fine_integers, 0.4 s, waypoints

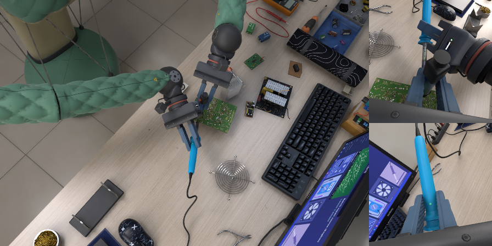R 953 -79 122, 88 -37 -29, -47 -70 -55, 19. L 883 33 141, 31 -75 -58, -92 -39 2, 18. Base. Camera 1111 -373 1036, -23 33 -92, 72 69 7
95323,-7890,12227,-21299,11621,-17870,1920,88254,3311,14110,20162,-13181,10273,1786,0,0,0

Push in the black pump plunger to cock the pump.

95372,-7900,12276,-21298,11602,-17889,51,88250,3295,14162,20163,-13188,10260,46,7,11,-1
